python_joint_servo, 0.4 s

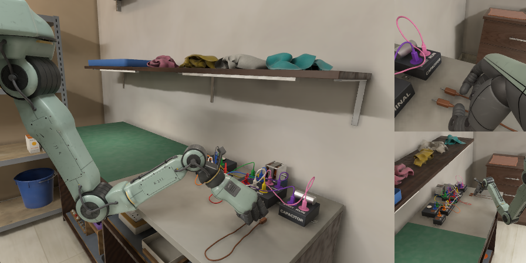R joints 43 17 107 -6 -78 53, 560 -426 32, 51 4 -86, 7 -100 0, 10, tips 22 35 129, 24 77 131, 8 52 89, -13 48 80. Torso joints 501. Base. Camera -25 -810 468, 65 72 -25, 75 -66 3
arm.servo_j([0.749, 0.301, 1.868, -0.113, -1.362, 0.918])
arm.gripper.move(0.010)
arm.move_thumb(0.022, 0.035, 0.129)
arm.move_index(0.024, 0.077, 0.131)
arm.move_middle(0.008, 0.052, 0.089)
arm.move_ring(-0.013, 0.048, 0.080)
torso.move(0.501)
base.move(0.000, 0.000, 0.000)

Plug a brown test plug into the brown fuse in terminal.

arm.servo_j([0.730, 0.316, 1.833, -0.159, -1.382, 0.897])
arm.move_index(0.024, 0.077, 0.130)
arm.move_middle(0.007, 0.052, 0.089)
